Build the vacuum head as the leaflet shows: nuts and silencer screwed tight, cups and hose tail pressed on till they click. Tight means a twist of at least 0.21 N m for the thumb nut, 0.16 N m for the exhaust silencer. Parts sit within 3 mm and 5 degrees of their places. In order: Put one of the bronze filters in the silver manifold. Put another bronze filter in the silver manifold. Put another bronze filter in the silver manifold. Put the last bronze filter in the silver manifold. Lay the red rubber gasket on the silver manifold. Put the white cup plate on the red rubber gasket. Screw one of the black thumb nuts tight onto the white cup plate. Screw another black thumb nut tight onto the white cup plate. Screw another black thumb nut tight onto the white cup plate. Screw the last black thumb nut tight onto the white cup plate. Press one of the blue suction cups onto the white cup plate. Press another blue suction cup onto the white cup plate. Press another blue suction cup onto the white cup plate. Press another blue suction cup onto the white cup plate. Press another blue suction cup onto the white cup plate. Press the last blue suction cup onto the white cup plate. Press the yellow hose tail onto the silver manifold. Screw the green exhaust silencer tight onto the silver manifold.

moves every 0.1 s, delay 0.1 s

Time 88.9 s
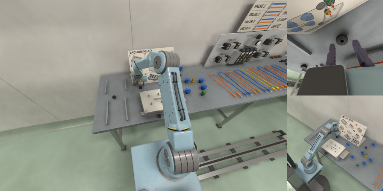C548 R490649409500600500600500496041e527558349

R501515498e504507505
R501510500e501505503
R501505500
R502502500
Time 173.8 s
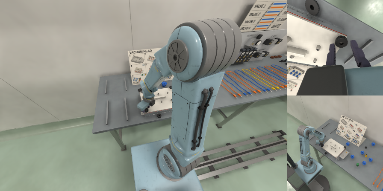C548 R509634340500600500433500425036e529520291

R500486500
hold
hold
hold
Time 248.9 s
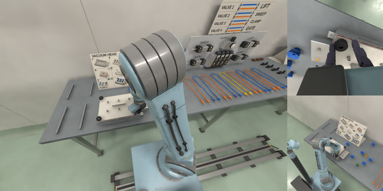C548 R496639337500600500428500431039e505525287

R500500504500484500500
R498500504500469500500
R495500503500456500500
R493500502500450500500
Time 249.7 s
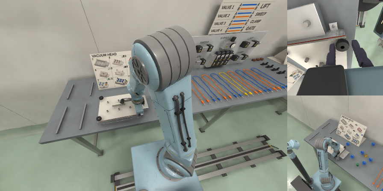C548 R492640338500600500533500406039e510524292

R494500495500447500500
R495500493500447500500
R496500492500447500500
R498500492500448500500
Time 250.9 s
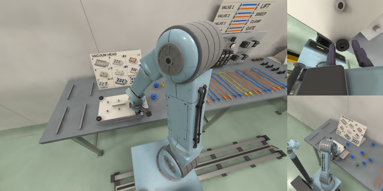C548 R492640330500600500537500593039e523522295

R508500500500449500500
R508500502500450500500
R507500503500450500500
R506500504500450500500
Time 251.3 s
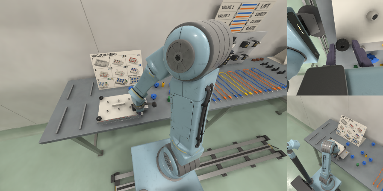C548 R496639330500600500462500592039e527521296

R506500506500450500500
R504500506500455500500
R502500505500465500500
R500500504500477500500
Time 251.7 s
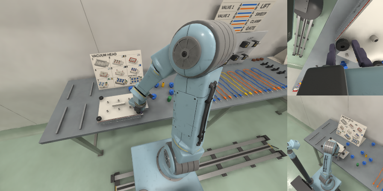C548 R498640333500600500409500541039e531522300

R499500503500486500482
R498500501500493500500
hold
hold
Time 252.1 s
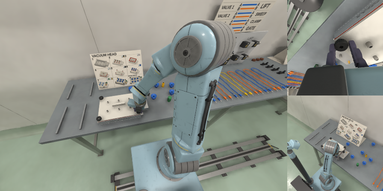C548 R497639334500600500404500528029e532522301

R500500500
hold
hold
R500500499500508500490
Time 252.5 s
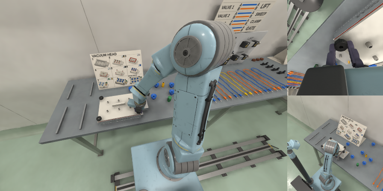C548 R497639334500600500404500528028e532522301

R499500498500519500500
R498500497499532500500
R497500496500544500500
R496500496500551500500
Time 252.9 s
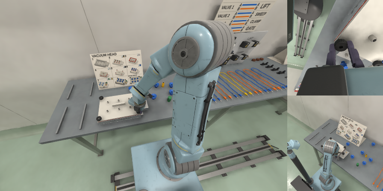C548 R497640333500600500420500561028e530522300

R495500496500553500500
R494500498500552500500
R494500499500552500500
R494500500500553500500
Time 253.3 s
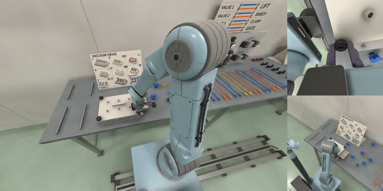C548 R494639331500600500499500600028e525522296

R494500502500552500500
R494500503500552500500
R495500504500552500500
R496500505500552500500
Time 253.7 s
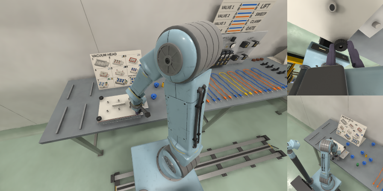C548 R492640332500600500571500571028e521522295

R496500506500553500500
R498500506500552500500
R499500507500552500500e488502496
R500500507500553500500
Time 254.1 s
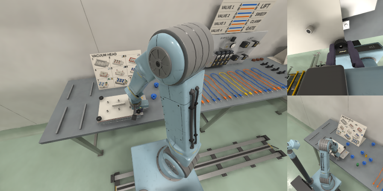C548 R490640334500600500600500508028e518522295

R501500506500552500500
R503500506500552500500
R504500505500553500500
R505500505500553500500
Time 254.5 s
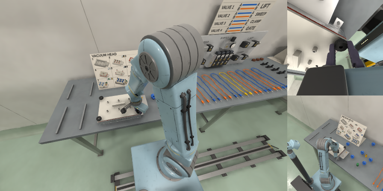C548 R491640337500600500568500426028e513523293

R506500503500552500500
R506500502500553500500
R506500501500551500500
R506500500500552500500
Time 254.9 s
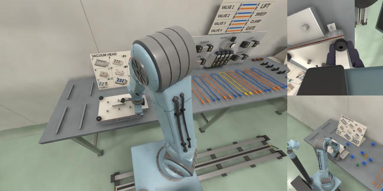C548 R494640338500600500494500400028e509524291

R506500499500551500500
R505500498500545500500
R504500498500535500500
R502500498500522500500
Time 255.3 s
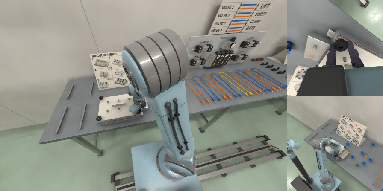C548 R496640337500600500433500426028e506524288

hold
R500500500
hold
R500500500500500500515
R500500500500500500511
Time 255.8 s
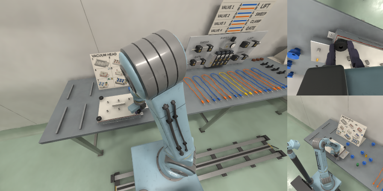C548 R496640337500600500427500431028e505525287

hold
hold
hold
R500500501500495500500
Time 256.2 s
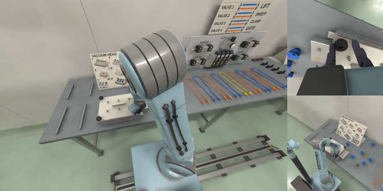C548 R496640337500600500427500431039e505525287

R500500503500487500500
R499500504500474500500
R496500504500459500500
R493500503500451500500
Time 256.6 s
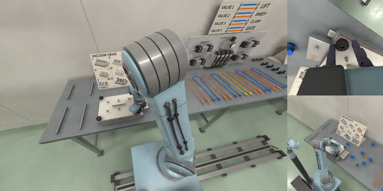C548 R496640338500600500451500413039e507524290

R492500502500448500500
R492500500500446500500
R492500498500447500500
R493500496500447500500
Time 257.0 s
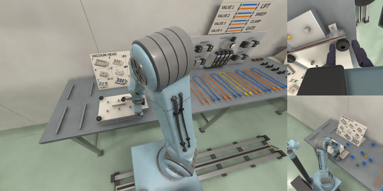C548 R492640339500600500529500404039e511524293

R494500495500448500500
R495500493500448500500
R496500493500448500500
R497500492500447500500
